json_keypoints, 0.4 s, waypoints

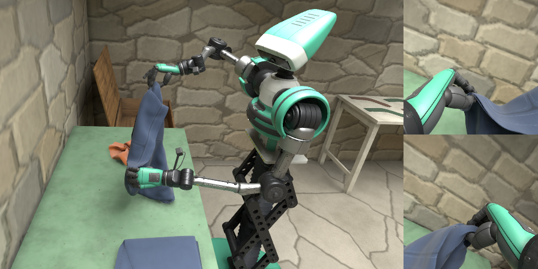R 516 -124 1315, 56 9 -83, 83 -2 56, 0, tips 15 34 123, 22 49 125, 4 44 124, -12 47 122, -28 85 110. L 592 106 1055, 62 -69 -37, -78 -52 -35, 0, tips 16 -37 126, 21 -51 126, 7 -49 126, -12 -47 122, -28 -49 109. Base. Camera 566 1079 1750, -21 -86 -47, -98 18 11
{"right": {"points": [449.3, -134.9, 1414.1, 507.7, -123.3, 1309.4, 524.3, -123.8, 1320.5], "thumb": [15.4, 33.8, 122.7], "index": [21.7, 49.5, 125.4], "middle": [4.0, 44.2, 124.4], "ring": [-12.1, 47.1, 121.9], "little": [-27.7, 85.4, 109.8]}, "left": {"points": [516.6, 188.4, 1099.2, 583.8, 100.5, 1051.7, 599.4, 110.9, 1058.7], "thumb": [15.8, -36.7, 125.6], "index": [21.0, -51.3, 125.9], "middle": [7.2, -49.2, 126.4], "ring": [-12.4, -46.7, 121.9], "little": [-27.6, -49.0, 109.4]}, "base": [0.0, 0.0, 0.000]}

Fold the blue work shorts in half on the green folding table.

{"right": {"points": [453.6, -174.6, 1390.1, 509.8, -152.0, 1286.0, 526.4, -151.2, 1297.1], "thumb": [19.6, 65.6, 107.3], "index": [18.0, 26.4, 113.3], "middle": [5.3, 35.8, 119.4], "ring": [-12.1, 47.9, 121.9]}, "left": {"points": [510.5, 205.9, 1174.5, 577.5, 132.2, 1106.8, 593.1, 140.6, 1116.1], "thumb": [20.1, -79.4, 102.7], "index": [18.8, -26.9, 114.2], "middle": [4.7, -37.0, 119.3], "ring": [-12.4, -47.4, 121.9], "little": [-27.8, -49.5, 109.4]}}
